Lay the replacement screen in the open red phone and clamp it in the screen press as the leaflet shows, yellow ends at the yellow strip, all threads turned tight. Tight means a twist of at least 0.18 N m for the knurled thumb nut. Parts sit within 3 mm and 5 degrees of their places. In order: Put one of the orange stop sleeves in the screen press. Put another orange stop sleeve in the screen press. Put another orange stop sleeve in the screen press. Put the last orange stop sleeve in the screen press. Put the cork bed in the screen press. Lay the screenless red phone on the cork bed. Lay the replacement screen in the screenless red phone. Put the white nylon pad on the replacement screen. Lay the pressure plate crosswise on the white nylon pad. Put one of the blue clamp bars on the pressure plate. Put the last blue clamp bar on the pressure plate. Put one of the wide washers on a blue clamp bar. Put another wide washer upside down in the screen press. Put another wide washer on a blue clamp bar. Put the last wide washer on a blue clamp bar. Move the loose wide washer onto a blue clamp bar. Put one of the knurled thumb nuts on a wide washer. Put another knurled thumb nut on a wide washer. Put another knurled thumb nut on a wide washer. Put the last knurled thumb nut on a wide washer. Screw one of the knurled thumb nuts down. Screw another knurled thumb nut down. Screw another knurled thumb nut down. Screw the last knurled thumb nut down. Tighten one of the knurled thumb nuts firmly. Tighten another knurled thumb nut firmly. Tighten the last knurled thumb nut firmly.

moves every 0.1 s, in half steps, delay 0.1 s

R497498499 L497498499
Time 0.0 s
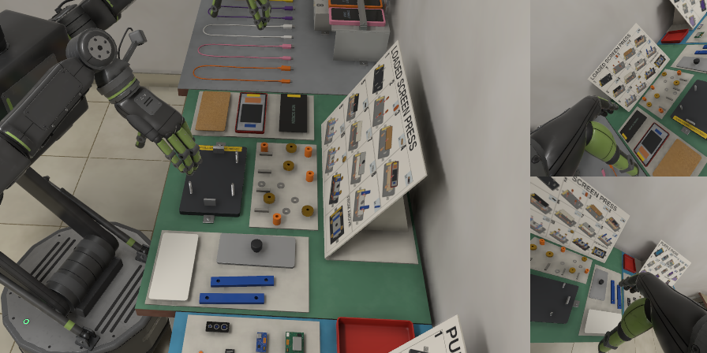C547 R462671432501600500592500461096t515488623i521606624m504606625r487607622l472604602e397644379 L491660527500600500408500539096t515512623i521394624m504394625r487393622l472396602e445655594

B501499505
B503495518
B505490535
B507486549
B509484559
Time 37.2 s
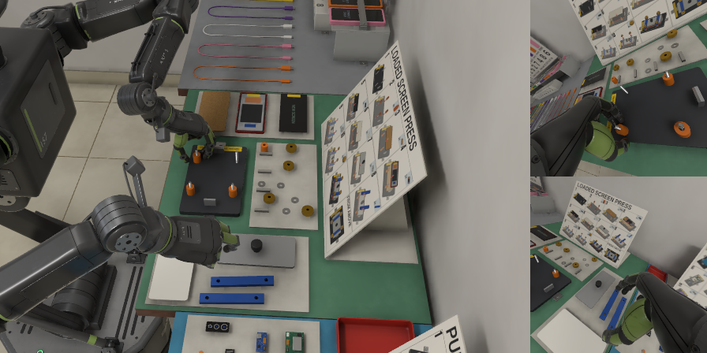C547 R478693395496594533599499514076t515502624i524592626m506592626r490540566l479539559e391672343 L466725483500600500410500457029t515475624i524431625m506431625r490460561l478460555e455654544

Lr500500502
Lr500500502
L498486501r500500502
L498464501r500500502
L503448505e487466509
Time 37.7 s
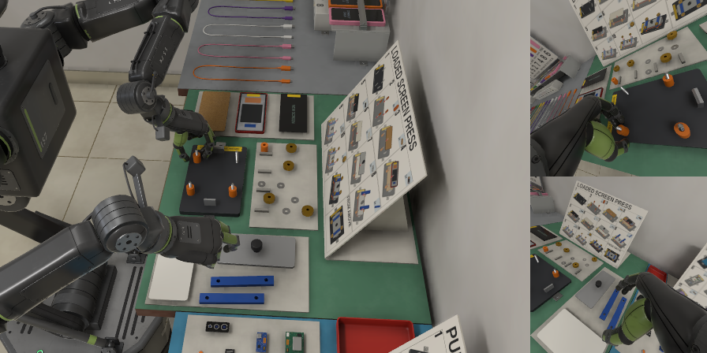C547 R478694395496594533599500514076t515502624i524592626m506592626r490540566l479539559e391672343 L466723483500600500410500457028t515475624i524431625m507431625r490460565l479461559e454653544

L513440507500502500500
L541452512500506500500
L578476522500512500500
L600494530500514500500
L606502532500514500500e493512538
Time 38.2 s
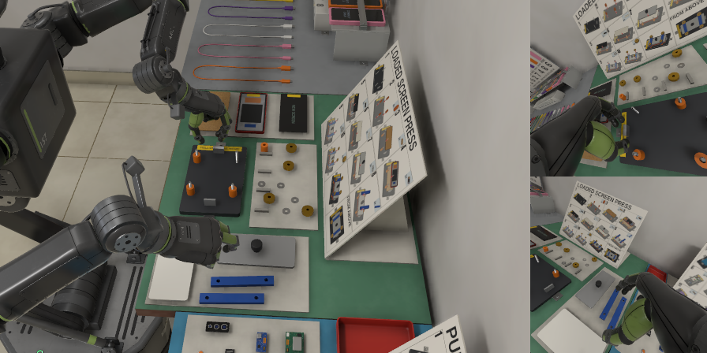C547 R478693395496594533599499514076t515502624i524592626m506592626r490540566l479539559e391672343 L478712486500600501407500463028t515475624i524431625m507431625r490460566l479461559e451648551

L606504532499516498500e495512528
L603506531499516498500
L584518525499512498500
L551536516499506498500
L523536508499504498500
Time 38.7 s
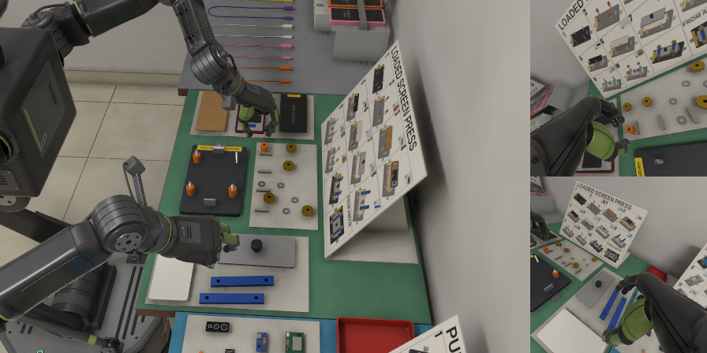C547 R478694395496594533599499514076t515502624i524592626m506592626r490540566l479539559e391672343 L505716494499600501403500475028t515475624i524431625m507431625r490460566l479461559e451653558

hold
L498502501
hold
hold
hold
hold
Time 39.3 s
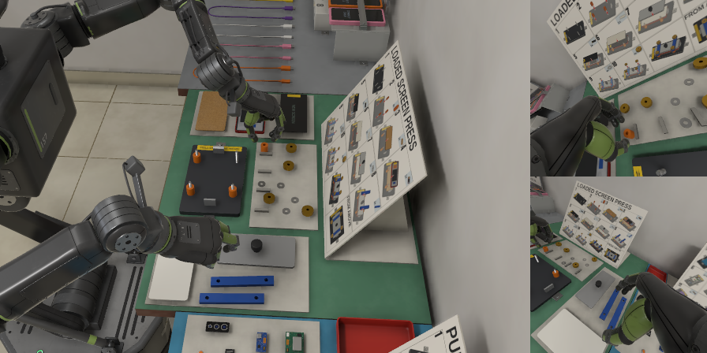C547 R478693395496594533599499514076t515502624i524592626m506592626r490540566l479539559e390672343 L507719494500600500403500476028t515475624i524431625m507431625r490460566l479461559e451657558

hold
L498498501
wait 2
L499516503
L500534504
L499536503
L499526503e503506496
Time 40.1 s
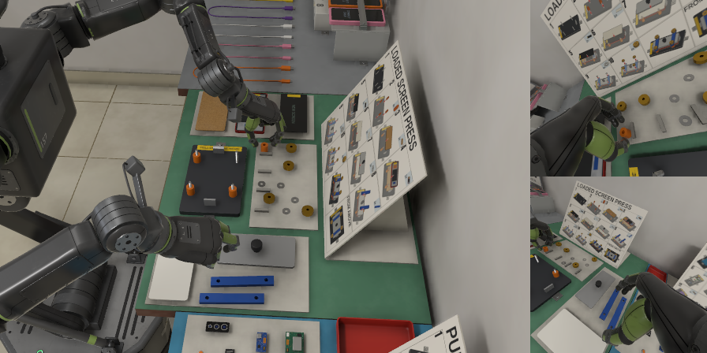C547 R478694395496594533599499514076t515502624i524592626m506592626r490540566l479539559e391672343 L507724494500600500403500476028t515475624i524431625m507431625r490460566l479461559e452659558

L498514501e501500497
L498500501
hold
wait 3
Lt500496500i500504500m500505500
hold
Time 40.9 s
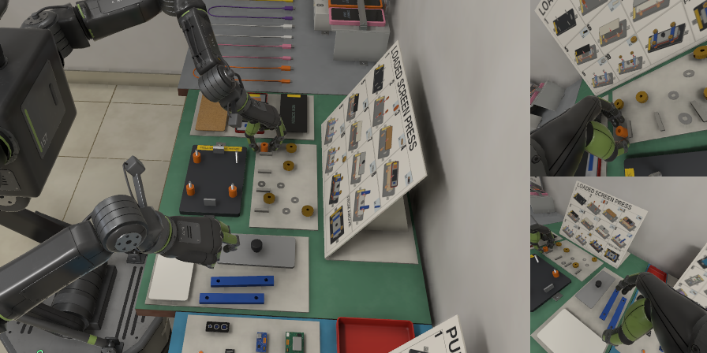C547 R478693395496594533599499514076t515502624i524592626m506592626r490540566l479539559e391672343 L507727494500600500403500476028t515475624i524431625m507431625r490460566l479461559e452660557

Lt500496500i500505500m500505500
Lt500496500i500505500m500505500
Li500505500m500505500
Lt500496500i500505500m500505500
Lt500496500i500505500m500505500
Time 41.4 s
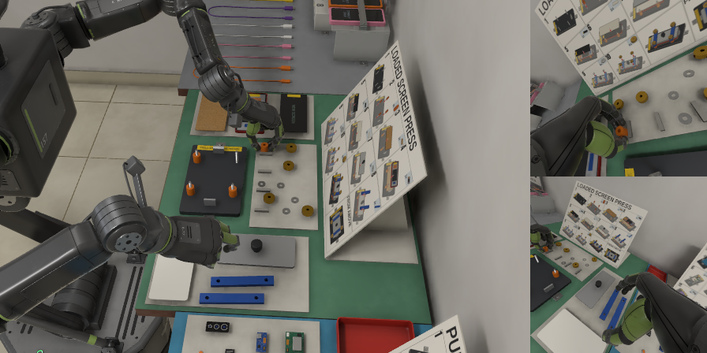C547 R478693395496594533599499514076t515502624i524592626m506592626r490540566l479539559e391672343 L507727494500600500403500476015t515469624i524438625m507439625r490460566l479461559e452660557

Lt500501500i500505500m500503500
Lt500498499i499501499m500502499
Lt501492498i499502499m499503498r500500499l500499499
Lt501487496i499503498m499504497r500500497l501500497
Ll501500497
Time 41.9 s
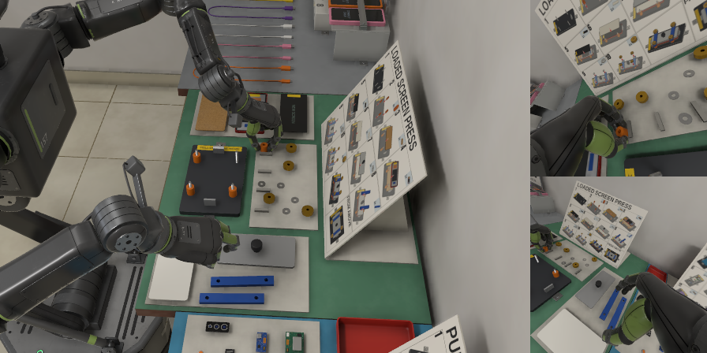C547 R478694395496594533599499514076t515502624i524592626m506592626r490540566l479539559e391672343 L507727494500600500403500476011t515468624i524442625m506443625r490460566l479461559e452660557

Li499506498m500505498r500500497l501500497
Lm500506498r500500497l500500497
hold
Lr500500497l500500498
Lr500499497l500499498
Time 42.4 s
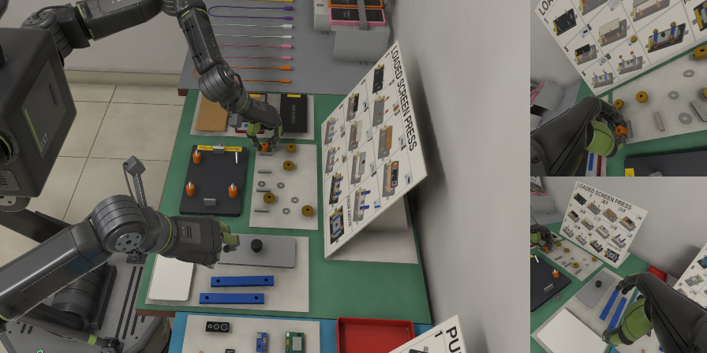C547 R478693395496594533599499514076t515502624i524592626m506592626r490540566l479539559e391672343 L507727494500600500403500476009t516466624i524442625m506443625r490460561l479461555e452660557

L498484501
L498460501
L488440495t499490498r500499498l500499499
L473432483
L453446468
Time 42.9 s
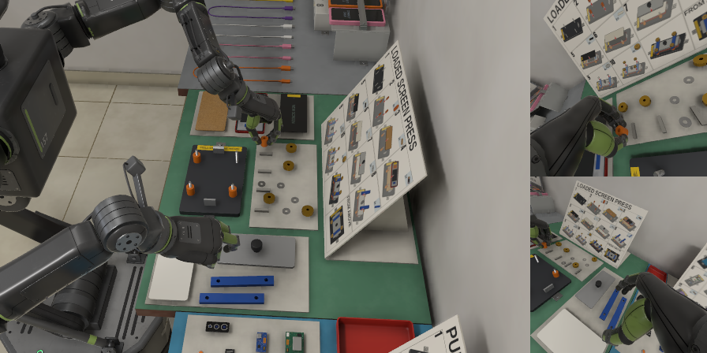C547 R478694395496594533599500514076t515502624i524592626m506592626r490540566l479539559e391672343 L506720494500600500403500476009t516466624i524442625m506443625r490459558l479460552e451656557

L435472455t500489497i499504499m500505498r499499499l500499499e502474474
L435496455e505480470
L450510466
L469512480
hold
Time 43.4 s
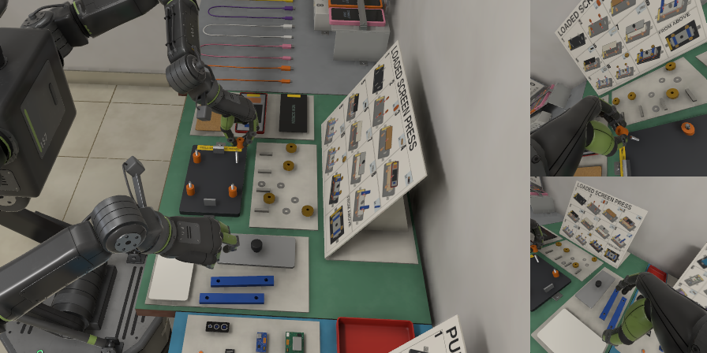C547 R478694395496594534599499514076t515502624i524592626m506592626r490540566l479539559e391672343 L491714483500600500403500476009t515466624i524442625m506442625r490458556l478458551e452651551

hold
hold
hold
L498498501
L498502501
L498504501
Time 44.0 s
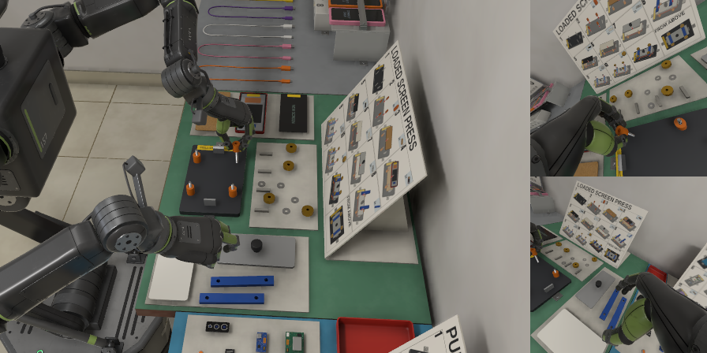C547 R478693395496594533599499514076t515502624i524592626m506592626r490540566l479539559e391672343 L490715482500600500403500476009t515466624i524442625m506442625r490458556l478458551e452651550

L498504501
L498504501
L498504501
L499504503
L499506503
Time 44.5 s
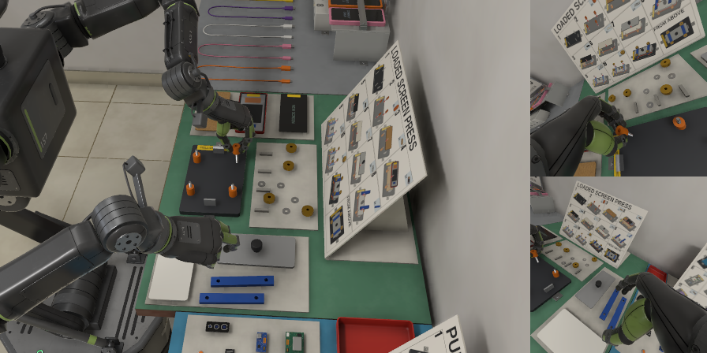C547 R478693395496594533599499514076t515502624i524592626m506592626r490540566l479539559e391672343 L490717482500600500403500476009t515466624i524442625m506442625r490458556l478458551e453652550

L499508503
L498510501
L498510501
L498508501
L499508503
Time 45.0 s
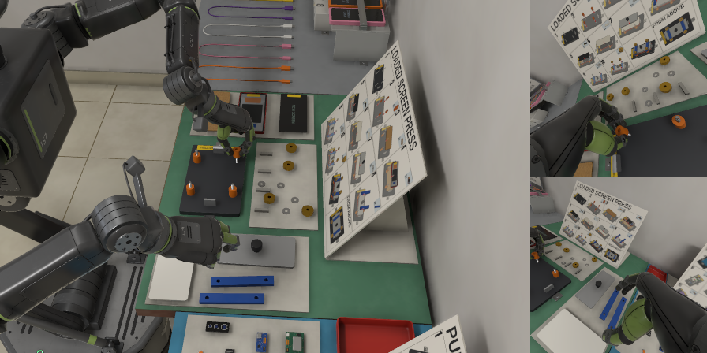C547 R478694395496594533599499514076t515502624i524592626m506592626r490540566l479539559e391672343 L490719482500600500403500476009t515466624i524442625m506442625r490458556l478458551e453654550

L499510503
L499510503
L498508501
L498508501
L498508501
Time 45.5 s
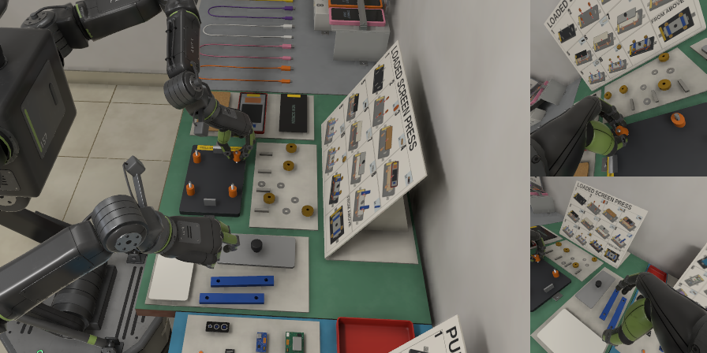C547 R478693395496594533599499514076t515502624i524592626m506592626r490540566l479539559e391672343 L490723482500600500403500476009t515466624i524442625m506442625r490458556l478458551e454655550

L499508503
L499510503
hold
L498502501
hold
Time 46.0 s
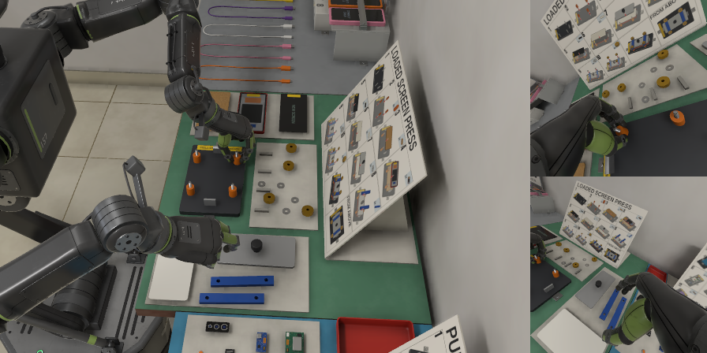C547 R478694395496594533599499514076t515502624i524592626m506592626r490540566l479539559e391672343 L490725482500600500403500476009t515466624i524442625m506442625r490458556l478458551e454657550

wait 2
Lt500495498i499503499m500503499
Lt500499500i500500501m500501500
Lt500502500i500498500m500498500
Lt500504500i500496500m500496500
Lt500510500i500491499m500488500r500501502l500501501
Lt500521499i499482499m500478499r500501506l500500503
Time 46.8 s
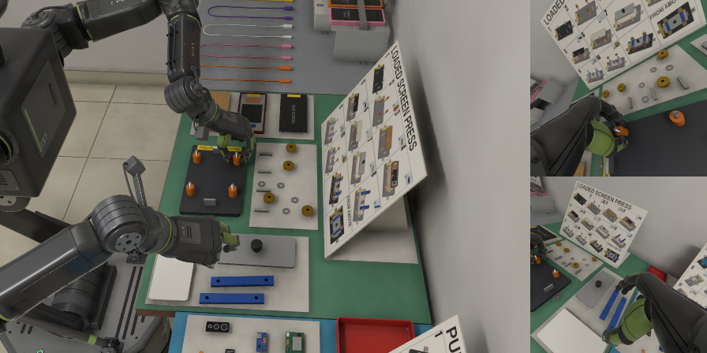C547 R478694395496594533599499514076t515502624i524592626m506592626r490540566l479539559e391672343 L491725482500600500403500476016t515470624i524439626m506439626r490458556l478458551e454657549

Lt500528500i500476501m500475500r500500505l500501504
Lt500521500i500476500m500479500r500501503l501503504
Lm500487500r500500502l501502505
Lr500500502
Lr500500502
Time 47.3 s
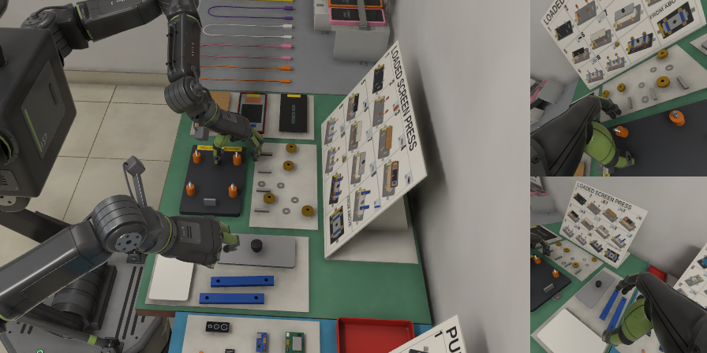C547 R478693395496594533599499514076t515502624i524592626m506592626r490540566l479539559e391672343 L490725482500600500403500476075t515498625i524409625m506409626r490459562l478461557e454657549

Lr500500502l501500502
Lr500500502
Lr500500502
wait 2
L499486503
L499464503
L496448505e490466503
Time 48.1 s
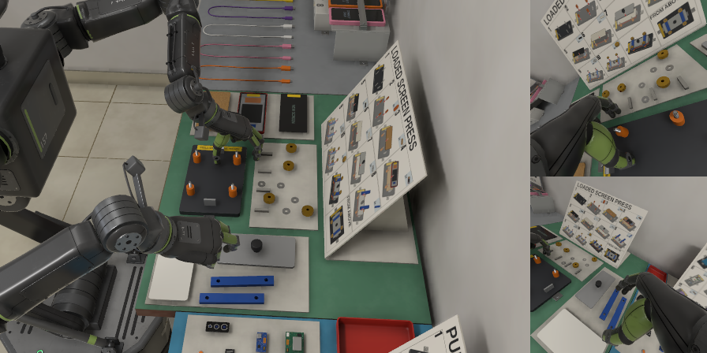C547 R478694395496594533599500514076t515502624i524592626m506592626r490540566l479539559e391672343 L491723482500600500403500476076t515499625i524408625m506408625r490459566l479461560e454655550

L492444511500502500500e488468511
L490456524500504500500e486480528
L483474541500508500500e481488544
L480488552500510500500
L477496555500510500500
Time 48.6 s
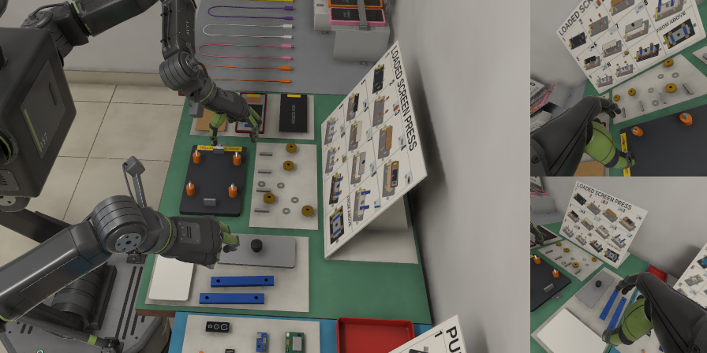C547 R478694395496594534599499514076t515502624i524592626m506592626r490540566l479539559e391672343 L489713487500600500402500479076t515499625i524408625m506408625r490459566l479461560e450650556

L477500555500510500500
L477500555500510500500
L477500555500510500500
L478500557500510500500e458506561
L478500557500510500500e454504559
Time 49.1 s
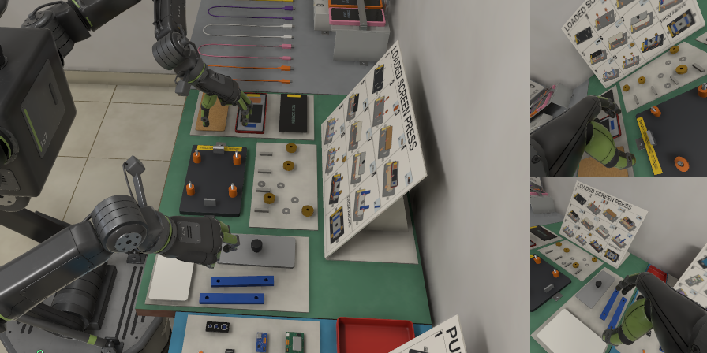C547 R478694395496594534599499514076t515502624i524592626m506592626r490540566l479539559e391672343 L482713504501600500401501490076t515499625i524408625m506408625r490459566l479461560e439652577

L477500555500510500500
L477500555500510500500
L477500555500510500500
L477502555500510500500
L477504555500510500500
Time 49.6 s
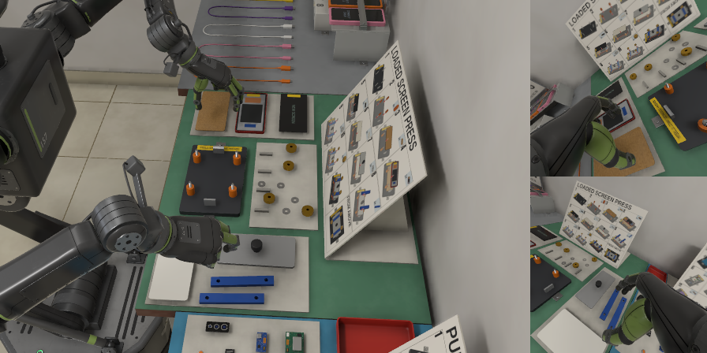C547 R478693395496594533599499514076t515502624i524592626m506592626r490540566l479539559e391672343 L477713517501600500400501499076t515499625i524408625m506408625r490459566l479461560e428656590

L480514547500508500500
L487528534500506500500
L493530520500504500500
hold
hold
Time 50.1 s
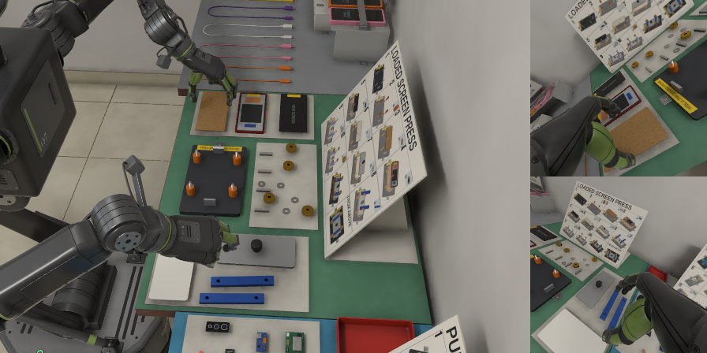C547 R478693395496594533599499514076t515502624i524592626m506592626r490540566l479539559e391672343 L473718528501600500400501506076t515499625i524408625m506408625r490459566l479461560e416663599

hold
hold
L499516503
L499532503
L501534502
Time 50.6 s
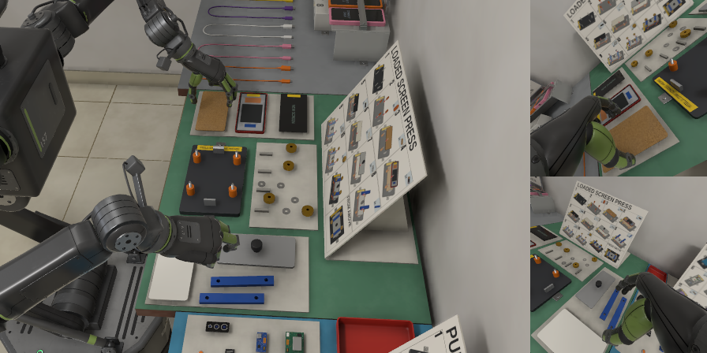C547 R478693395496594533599499514076t515502624i524592626m506592626r490540566l479539559e391672343 L473720528501600500400501505076t515499625i524408625m506408625r490459566l479461560e416664600

L500526500e505502497
L498512501
hold
L498498501
hold
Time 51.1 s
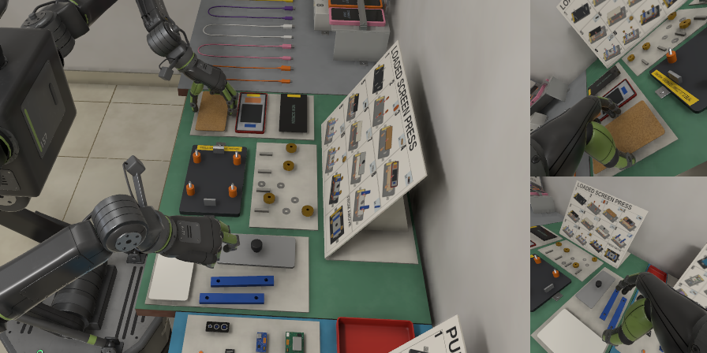C547 R478693395496594533599499514076t515502624i524592626m506592626r490540566l479539559e391672343 L473726528501600500400501506076t515499625i524408625m506408625r490459566l479461560e417665599

Lt500495500i500507500m500506500
Lt500489500i500513500m500512500
Lt500489500i500513500m500512500
Lt500499500i500505500m500505500
Lt500501500m500500499
Lt501496500i500502500m500502499r500500499l500500498
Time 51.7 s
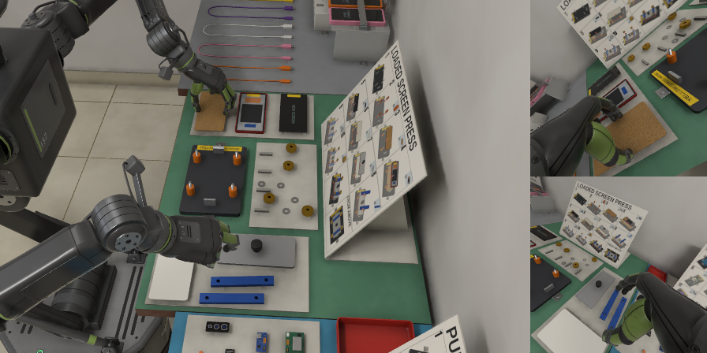C547 R478693395496594533599499514076t515502624i524592626m506592626r490540566l479539559e391672343 L473726528501600500400501505058t515491625i524420625m506417626r490459566l479461560e417665599

Lt501493500i500503500m500503500r500500497l500500497
hold
Lr500500497l501500497
Lr500500497
Ll501499498
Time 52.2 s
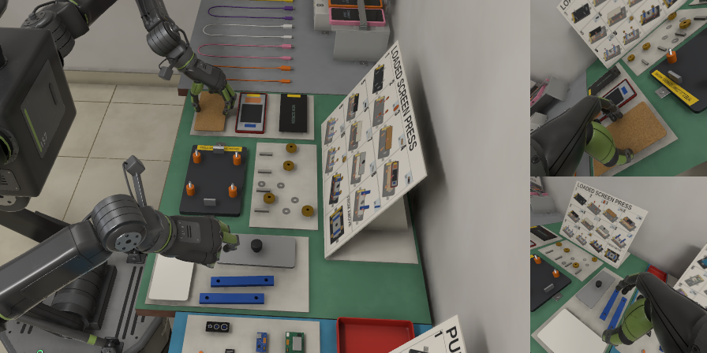C547 R478693395496594533599499514076t515502624i524592626m506592626r490540566l479539559e391672343 L473726528501600500400501505058t515491625i524420625m506418626r490459562l479461556e417665599

L498494501m500503499r500500497l500500498
L499466498
L500436491r500499498l500499498
L502436453
L507454412e580448437
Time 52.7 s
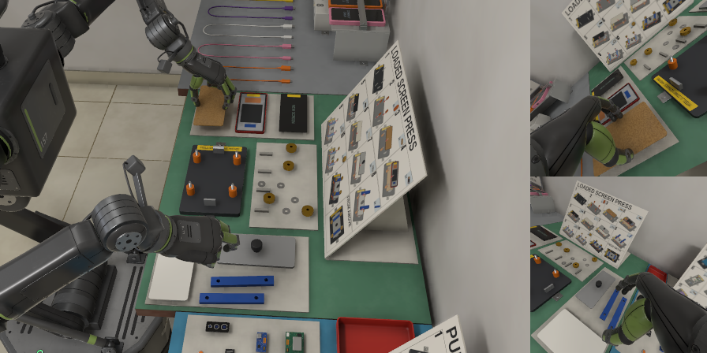C547 R478693395496594533599499514076t515502624i524592626m506592626r490540566l479539559e391672343 L473719528501600500400501505058t515491625i524420625m506418625r490459559l479461554e416663599

L512476387r500499499l500499499e599448410
L513492380501500502500e599462397
L510498379e590472388
L507498378e577480381
L507498378e563486380
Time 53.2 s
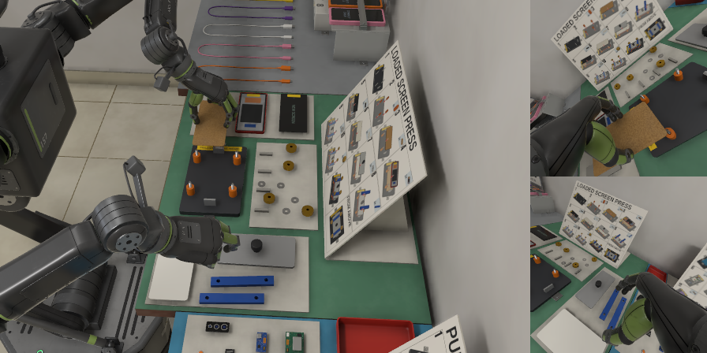C547 R478694395496594533599500514076t515502624i524592626m506592626r490540566l479539559e391672343 L476713494500600501400500505058t515491625i524420625m506418625r490458558l478459552e445650567

L508500384e550492385
L506504406e535500404
L504506432e521504430
L503506467
hold
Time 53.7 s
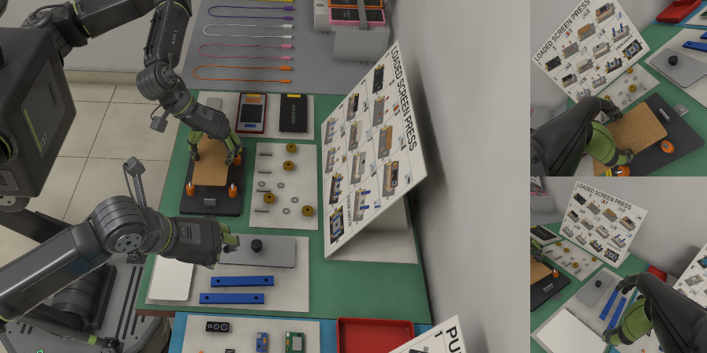C547 R478694395496594533599500514076t515502624i524592626m506592626r490540566l479539559e391672343 L478714469500600501400500505058t515491625i524420625m506418625r490458558l478459552e453649546

hold
hold
hold
L498498501
L498500501496500500500
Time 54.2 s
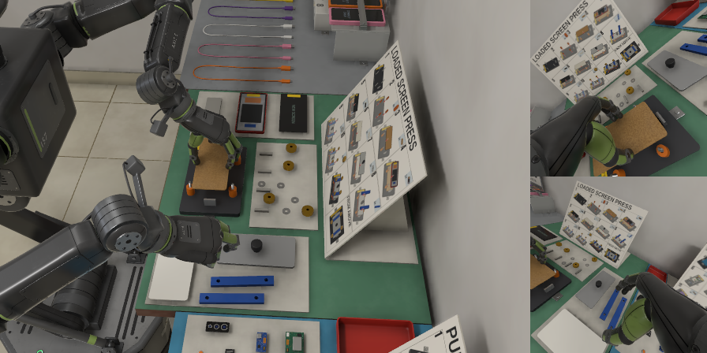C547 R478693395496594533599499514076t515502624i524592626m506592626r490540566l479539559e391672343 L478714468500600500400500506058t515491625i524420625m506418625r490458558l478459552e453650545

L497504504491500500500
L498506505489500501500
L499508503489500501500
L499508503489500501500
L499508503488502499500
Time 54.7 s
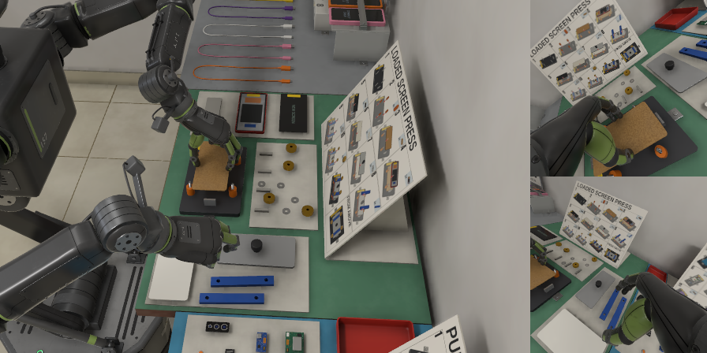C547 R478693395496594533599499514076t515502624i524592626m506592626r490540566l479539559e391672343 L479716468500600493400500505058t515491625i524420625m506418625r490458558l478459552e453652548

L500508504491502500500
L499508503496500500500
L499508503
L498508501
L498506501
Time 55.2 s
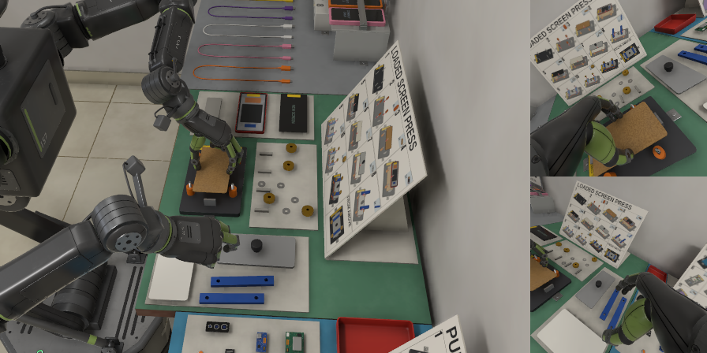C547 R478693395496594533599499514076t515502624i524592626m506592626r490540566l479539559e391672343 L479719468499599487400500506058t515491625i524420625m506418625r490458558l478459552e453656551

L498506501
L497508504
L497508504
L499508503
L498508501
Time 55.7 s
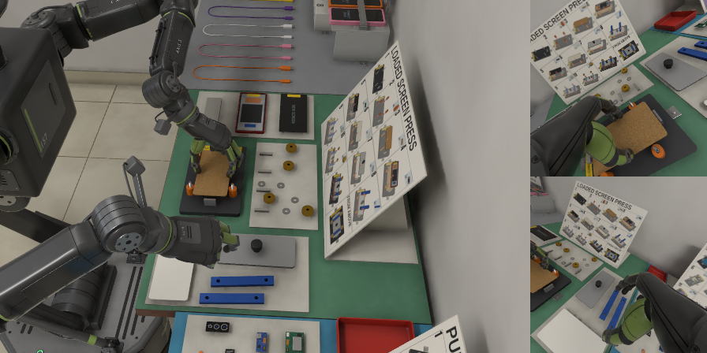C547 R478693395496594533599499514076t515502624i524592626m506592626r490540566l479539559e391672343 L479722468499599487400500506058t515491625i524420625m506418625r490458558l478459552e454658551

L499506503
L498502505
L498502505503500501500
L498504501509500500500
L499506498511500499500
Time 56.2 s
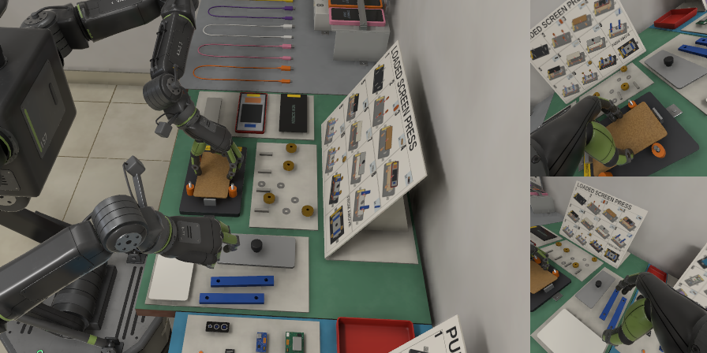C547 R478693395496594533599499514076t515502624i524592626m506592626r490540566l479539559e391672343 L479723468499599488400500506058t515491625i524420625m506418625r490458558l478459552e454658551

L497506499511500499500
L497504499508500498500e503490480
L497502499506500499500
L498502501504500500500
hold
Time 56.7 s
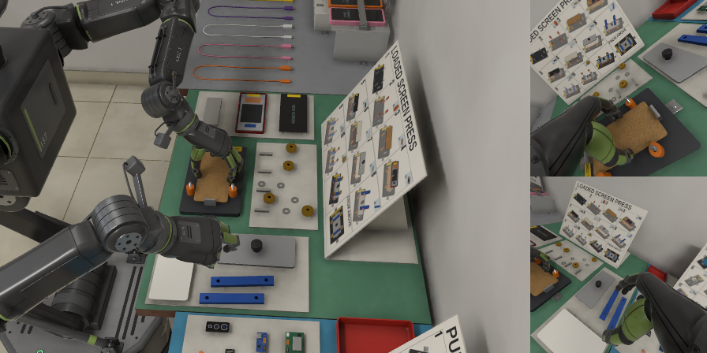C547 R478693395496594533599499514076t515502624i524592626m506592626r490540566l479539559e391671343 L479725468500600497400500506058t515492625i524420625m506418625r490458558l478459552e455657546

L498498501
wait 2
Lt500494500i500502500m500502500l500500501
Lt500499500i500496500m500497500r500501502l501502502
Lt500505500i500490500m500492500r500502507l501502504
Lt500508500i500489500m500491500r500501505l500502506
Li500492500
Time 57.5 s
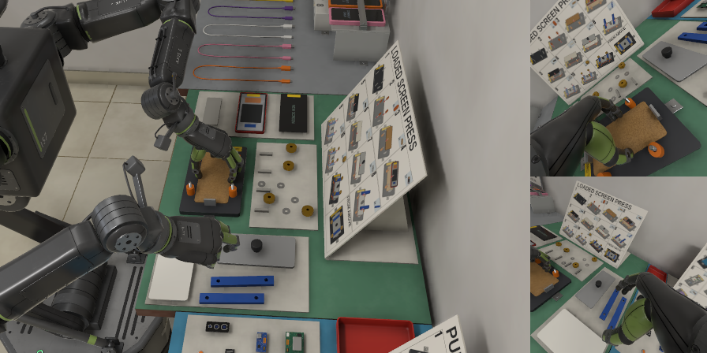C547 R478694395496594533599499514076t515502624i524592626m506592626r490540566l479539559e391671343 L479725468500600498400500506061t515491625i524416626m506414625r490459560l479460554e455657545

Lr500500502l500500503
hold
Lr500500502
Lr500500502
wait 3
L499486503
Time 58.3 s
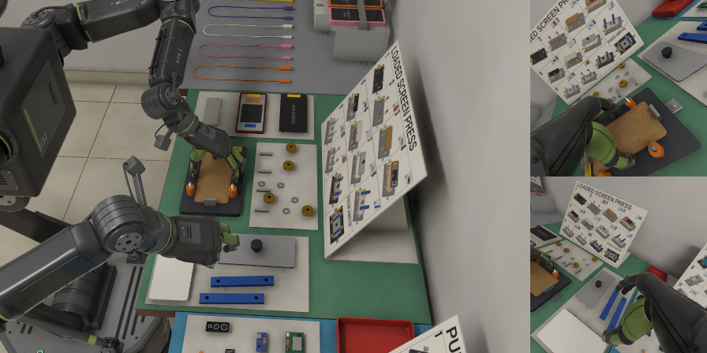C547 R478693395496594533599499514076t515502624i524592626m506592626r490540566l479539559e391671343 L479725468500600498400500506076t515499625i524408626m506408625r490460566l479461559e455657545

L498464501
L500446509
L503438523
L514448551e477474551
L528474590502500499500e468490581
